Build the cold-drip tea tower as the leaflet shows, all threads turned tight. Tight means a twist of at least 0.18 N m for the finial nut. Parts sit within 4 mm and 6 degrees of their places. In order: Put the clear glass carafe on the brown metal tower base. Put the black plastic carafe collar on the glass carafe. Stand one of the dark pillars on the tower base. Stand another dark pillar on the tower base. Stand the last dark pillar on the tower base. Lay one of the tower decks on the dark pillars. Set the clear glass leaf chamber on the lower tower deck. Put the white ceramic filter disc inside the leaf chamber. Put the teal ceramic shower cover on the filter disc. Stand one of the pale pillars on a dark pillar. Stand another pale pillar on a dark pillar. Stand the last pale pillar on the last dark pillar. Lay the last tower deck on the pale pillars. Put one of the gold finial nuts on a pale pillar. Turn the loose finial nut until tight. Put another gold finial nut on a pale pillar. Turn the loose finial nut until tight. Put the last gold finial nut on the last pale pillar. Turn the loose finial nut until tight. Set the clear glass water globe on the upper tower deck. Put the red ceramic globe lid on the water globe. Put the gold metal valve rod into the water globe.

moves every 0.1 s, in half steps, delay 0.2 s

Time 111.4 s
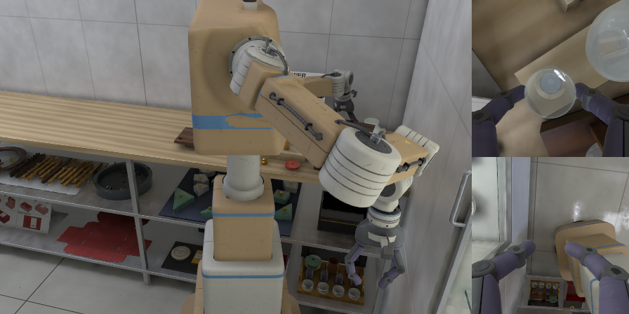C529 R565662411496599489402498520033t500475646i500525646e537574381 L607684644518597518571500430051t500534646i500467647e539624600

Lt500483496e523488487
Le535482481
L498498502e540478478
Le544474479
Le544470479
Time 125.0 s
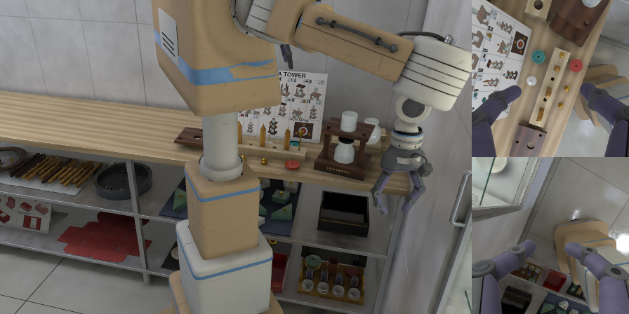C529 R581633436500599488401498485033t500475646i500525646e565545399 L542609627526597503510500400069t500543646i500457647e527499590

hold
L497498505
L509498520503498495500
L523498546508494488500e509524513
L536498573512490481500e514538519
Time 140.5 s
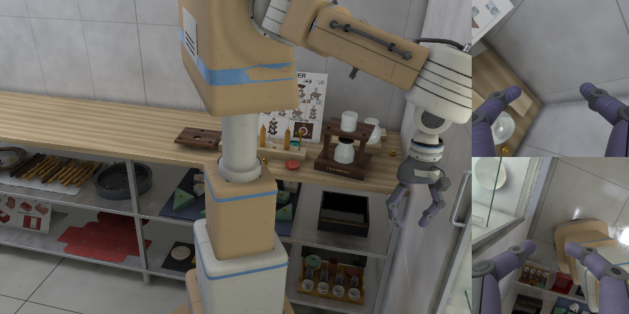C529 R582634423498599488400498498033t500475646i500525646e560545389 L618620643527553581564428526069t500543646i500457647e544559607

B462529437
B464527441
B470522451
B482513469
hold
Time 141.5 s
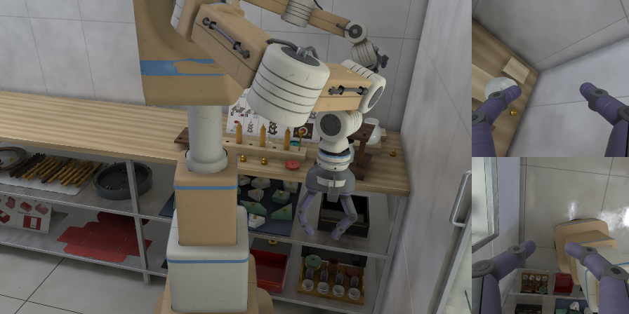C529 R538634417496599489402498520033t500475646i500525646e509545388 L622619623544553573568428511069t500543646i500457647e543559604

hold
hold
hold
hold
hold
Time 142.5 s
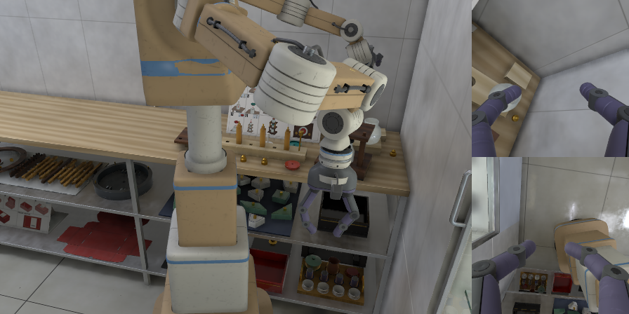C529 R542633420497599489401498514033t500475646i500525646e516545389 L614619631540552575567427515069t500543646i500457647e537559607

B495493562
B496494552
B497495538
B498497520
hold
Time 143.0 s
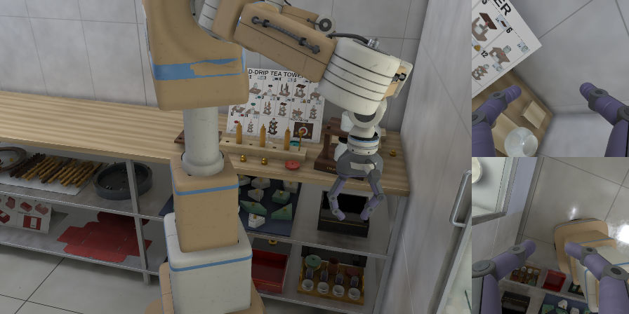C529 R559633433499599488400498495033t500475646i500525646e539545397 L588619653525553581563427528069t500543646i500457647e517559615

hold
hold
hold
R496498503 L495498502
R497508501e503512504 L495508502e503510495
R497522501e503528504 L496522500e503526495
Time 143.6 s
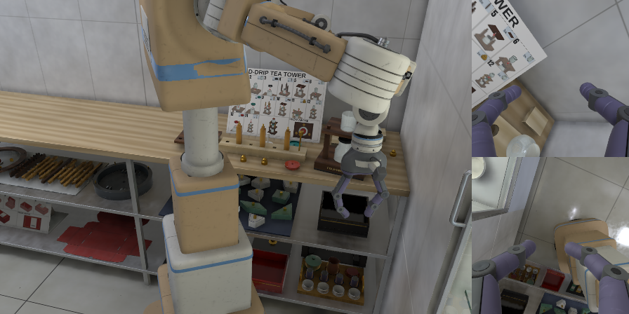C529 R560634433499599488400498494033t500475646i500525646e540545398 L587619654524552582563427528069t500543646i500457647e516559615

R497538501e503542504 L496538500e504540493
R497548501e504548505 L496548500e506544489
R497552501e504550505 L495552502e504546488
R496542503e503544504 L495542502e503542495
R496534503e503540504 L495536502e502540496
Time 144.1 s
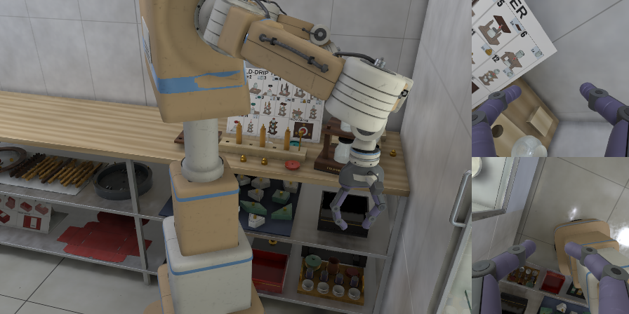C529 R560645433499599488400498494033t500475646i500525646e540555398 L587630654524552582563427528069t500543646i500457647e516569614

R496534503e504540502 L495534502e503538495
R497538501e503542504 L495538502e504540493
R497540501e504542505 L496540500e504540493
R497538501e503542504 L496538500e503540495
R497532501e503538504 L496532500e502538496
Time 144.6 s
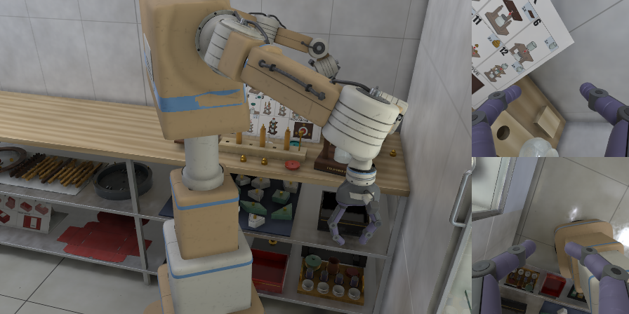C529 R559655433499599488400498494033t500475646i500525646e540566398 L587641654524552582563427528069t500543646i500457647e517579613

R497530501e504538502 L495532502e504536497
R496522503e504534502 L495524502e504534502
hold
R497500501
hold
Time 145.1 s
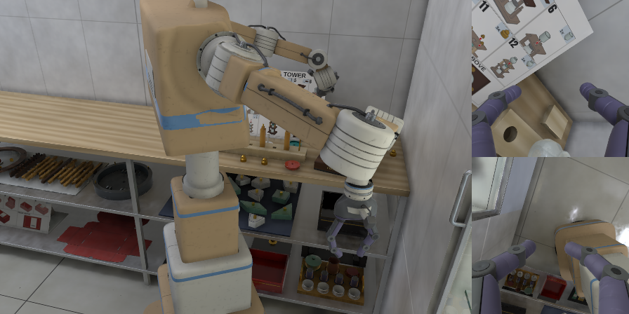C529 R559663433499599488400498494033t500475646i500525646e540574398 L587648654524553582563427528069t500543646i500457647e516588615

hold
hold
R497496501
R497488501e503494504 L495490502e503492495
R497476501e503482504 L495476502e503478495
R496462503e504466505 L496460500e503462495
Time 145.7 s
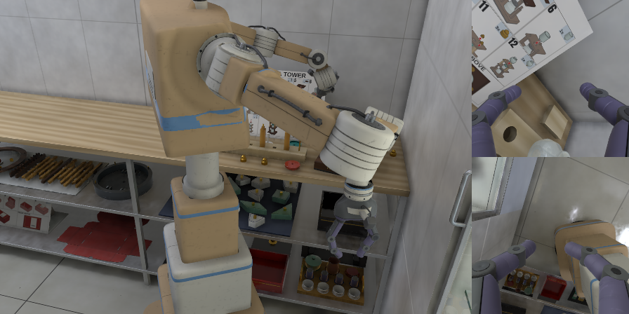C529 R559662433499599488400498494033t500475646i500525646e540573397 L587648654524553582563427528069t500543646i500457647e517587614

R496448503e504454505 L496448500e503452495
R497440501e504450502 L495442502e504448497
R497446501e504456502 L495448502e504452497
R499454502e504460505 L496454500e503458495
R499454502e504458505 L496454500e503458495
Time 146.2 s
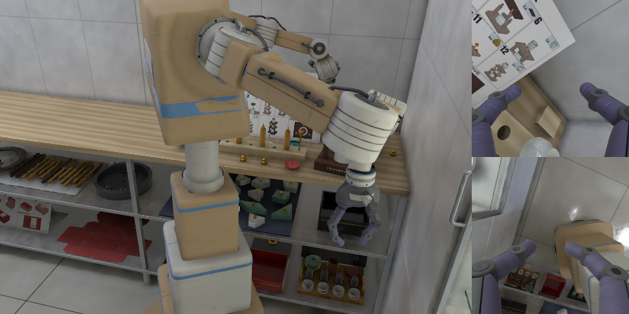C529 R559651433499599488400499494033t500475646i500525646e540562397 L587636654524552582562427528069t500543646i500457647e517576615

R497456501e504460505 L496456500e503458495
R495458502e503460504 L493458501e503458495
R496456503e504460505 L493458501e503458495
R497458501e504462505 L495458502e503458495
R497462501e504464505 L496462500e503460490
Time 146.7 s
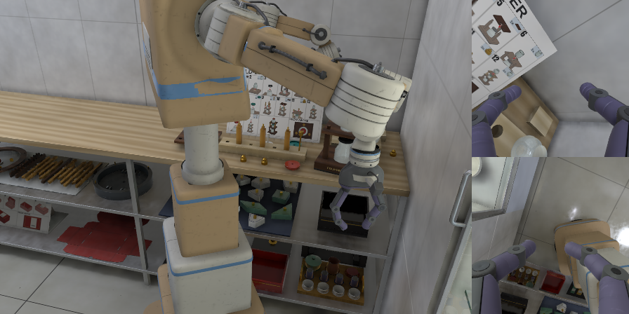C529 R559640433499599488400498494033t500475646i500525646e540551397 L587625654524552582563427528069t500543646i500457647e517565615

R497474501e503470506 L496474500e504468488
Le503484490
L495496502
R496496503
hold
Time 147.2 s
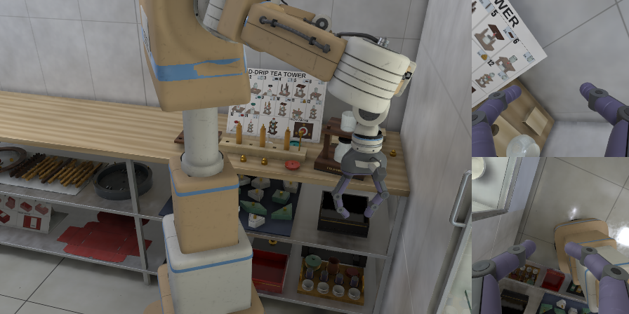C529 R559634433499599488400498494033t500475646i500525646e540545398 L587619654524553582563427528069t500543646i500457647e517559614

hold
B501499501
B507494506
B517488513
B526482519
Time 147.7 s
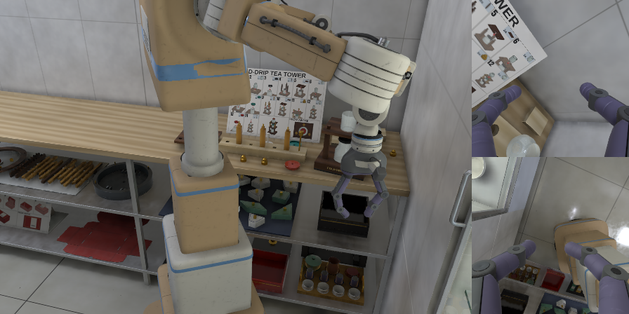C529 R560633433499599488400499493033t500475646i500525646e542545398 L587619654524553582562427529069t500543646i500457647e517559614

B530478522
B530478522
B524482518
B514490511
hold
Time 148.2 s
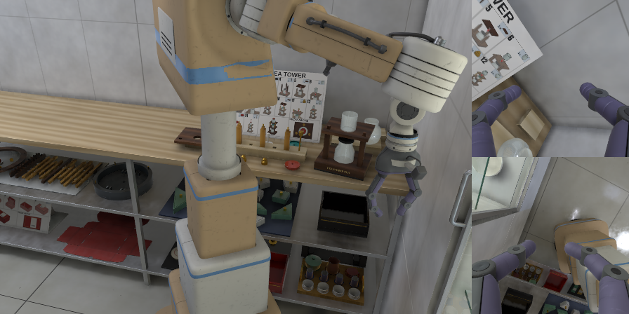C529 R583634434500599488401498486033t500475646i500525646e567545398 L594619656518553583561428533069t500543646i500457647e526558611

hold
hold
hold
hold
hold
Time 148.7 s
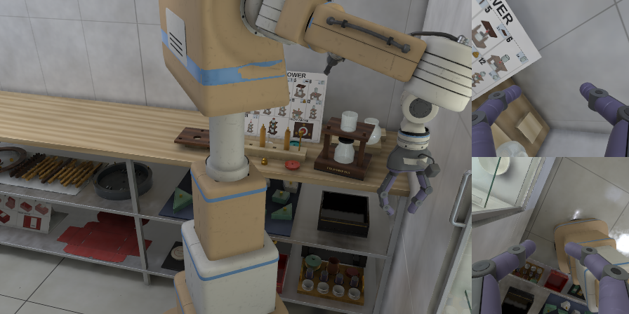C529 R584633435501599488401499485033t500475646i500525646e569545398 L593619658517553583560427534069t500543646i500457647e527559611

hold
hold
hold
hold
hold
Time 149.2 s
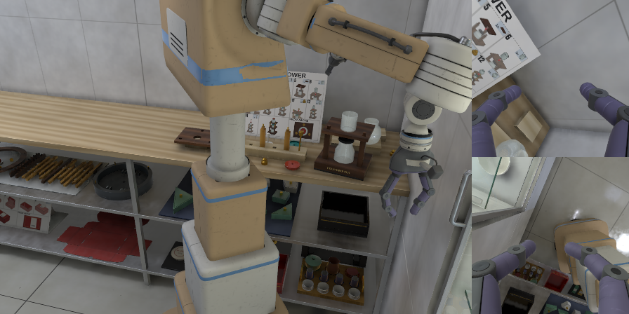C529 R585633435500599488401498485033t500475646i500525646e569545398 L594619657517552583560427534069t500543646i500457647e527558611

R497506501e502510504 L496504500e503508495
R497518501e502524504 L496518500e503520495
R496532502e502536504 L494534501e504534493
R496544502e504544505 L494544501e504542490
R497548501e504548505 L494548501e504546490
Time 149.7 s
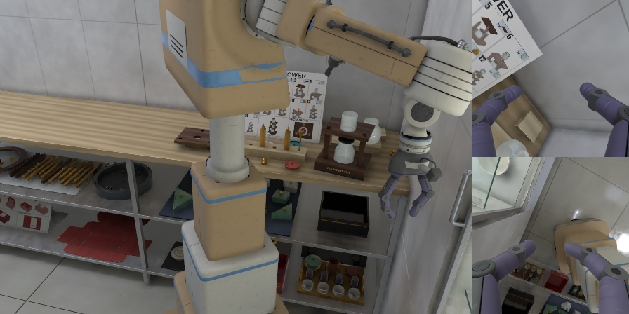C529 R585637435500599488401498485033t500475646i500525646e569549398 L594622657517553583560427534069t500543646i500457647e527562611

R497546501e502548504 L496546500e504546490
R497538501e502544504 L496538500e503542495
R496534502e503540502 L496534500e502540497
R496536502e502540504 L494536501e503540495
R497538501e504542505 L494540501e503542495
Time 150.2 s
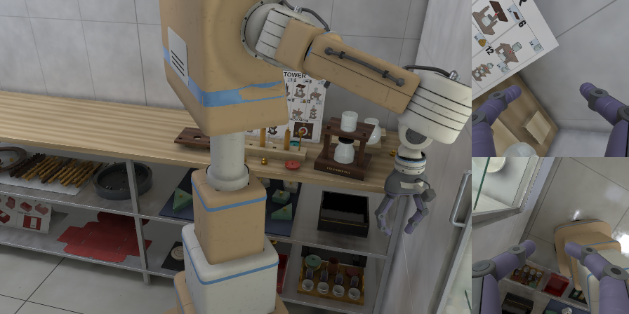C529 R585649435500599488401498485033t500475646i500525646e569560398 L594634657517552583560427534069t500543646i500457647e527574611

R499540502e502544504 L494538501e503542495
R497538501e502542504 L496536500e503540495
R497534501e502540504 L496534500e503538495
R497526501e503536502 L494526501e503534499
R496514502e503526502 L494514501e503526502
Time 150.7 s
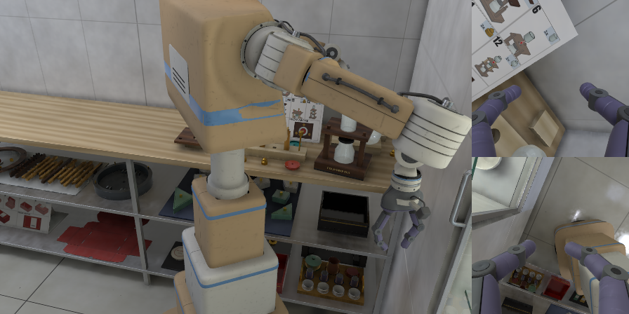C529 R585660435500599488401498485033t500475646i500525646e569571398 L594645657517552583560427534069t500543646i500457647e527584610

hold
R497496501
hold
hold
L472508496495512508500t500497500i500502500
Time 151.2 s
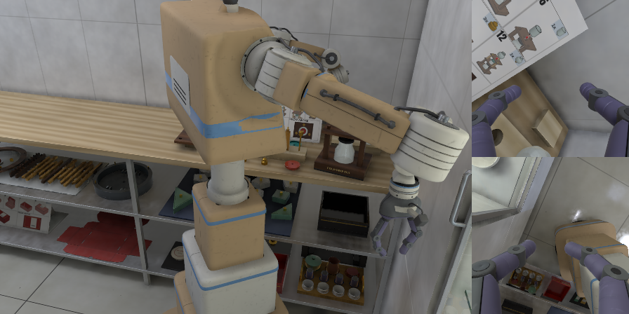C529 R585663435500599488401499485033t500475646i500525646e569574398 L594648657517552583560427534069t500543646i500457647e527588611

L445518494491524518500t500488500i500512500
L420526492486534526500t500488500
L405530489482542531500t500488500i500512500
L399532488483544534500t500489500i500512500
L400534486483544534500t500496499i500506499
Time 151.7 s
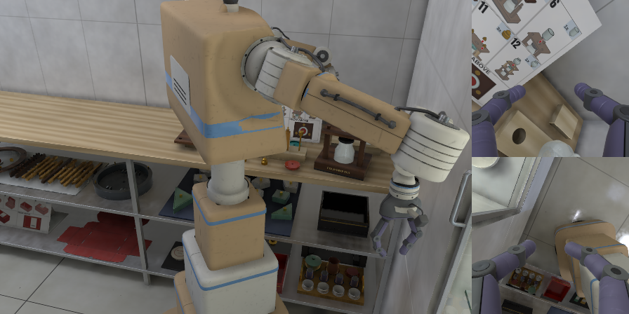C529 R585663435500599488401498485033t500475646i500525646e569574398 L583653655524561575575439525049t500532646i500467647e514590627

L398536485481546538500t500497500i500504500
L401534485481546538500t500496499i500506498
L398534485481546538500t500490498i500514496
L403534486480546535500t500498500i500504500
L404534487480546535500t500494499i500510498
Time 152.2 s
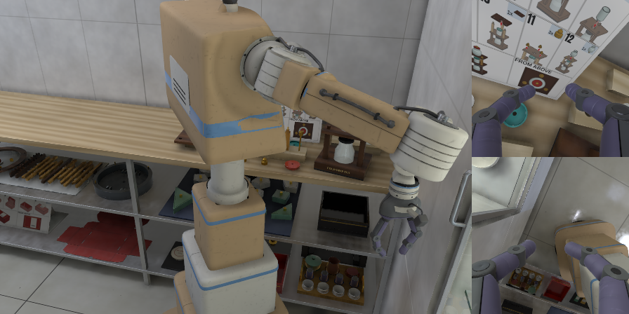C529 R585663435500599488401498485033t500475646i500525646e569574398 L557662651529580553595468497030t500524645i500477646e492586643

L407534486481546533500t500504502i500494503
L410532485481544533500
L419528486483538530500
L438520489488530523500
L457514494490520515500t500501500
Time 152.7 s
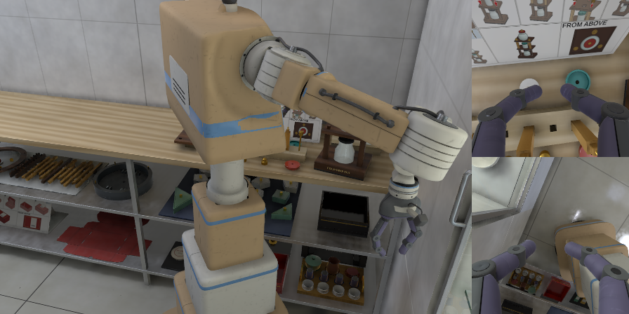C529 R585663435500599488401498485033t500475646i500525646e569574398 L533672647519594530592493462026t500522646i500479647e475582648

L478506498495510508500
hold
L498498499
hold
hold
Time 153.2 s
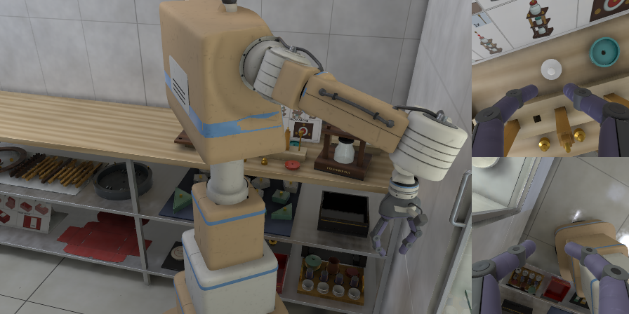C529 R585663435500599488401498485033t500475646i500525646e569574398 L526675646513597522587500451029t500523646i500478647e473581649

hold
L499498497
L502498497
hold
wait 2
L501522506t500498499i500504499
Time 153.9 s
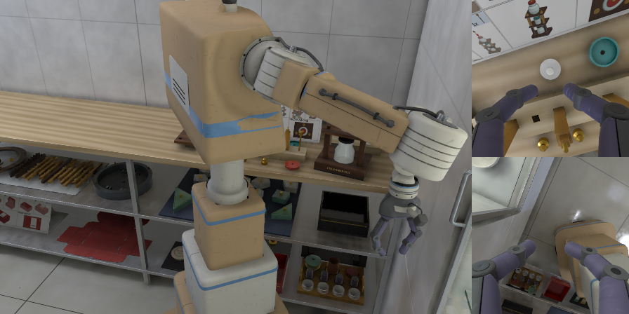C529 R585663435500599488401498485033t500475646i500525646e569574398 L526675645513597522587500451029t500523646i500478647e473581648

L505546510t500493498i500511497
L505560515t500496499i500506498
L506558513t500492498i500512496
L504550512t500502501i500495501
L502540508i500494502
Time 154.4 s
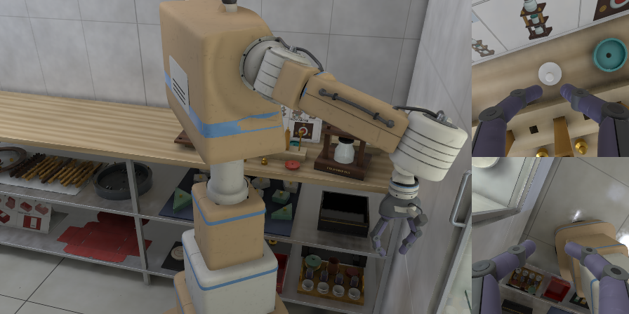C529 R585663435500599488401498485033t500475646i500525646e569574398 L528685648512597522587500451017t500519645i500485645e476587646

L500520504
L499504502
hold
hold
Lt500496500i500505500
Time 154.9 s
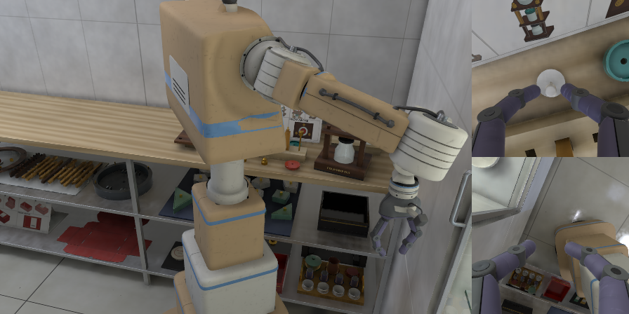C529 R585663435500599488401498485033t500475646i500525646e569574398 L528692649513597522587500451024t500520646i500480646e477590645

hold
Lt500496500
Lt500496500i500505500
Lt500496500i500505500
Lt500496500i500505500
Lt500499500i500501500
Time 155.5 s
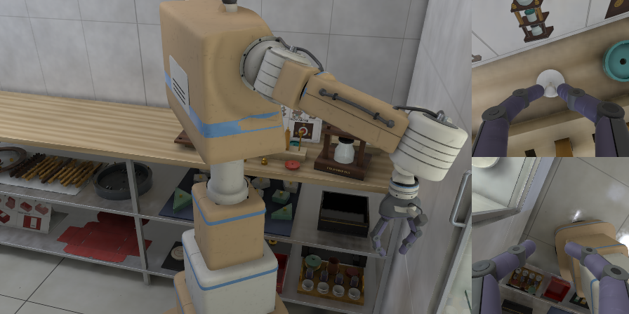C529 R585663435500599488401498485033t500475646i500525646e569574398 L528692649513597522587500451012t500515646i500486647e477589645

Lt500497499i500506498
Lt500494497i500510495
hold
L498494499t500493497i500510496
L499472497500502500500
L503446495t500493498
L510430492500506500500
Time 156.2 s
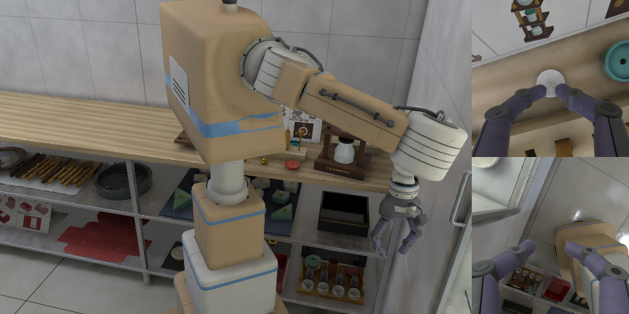C529 R585663435500599488401498485033t500475646i500525646e569574398 L528691649513597522587500451009t500514645i500488646e477588646

L519422486500512500500
L527410479500516500500
L535396475500520500500
L536392473502522501500e530458505
L538390470501522503500e543444503
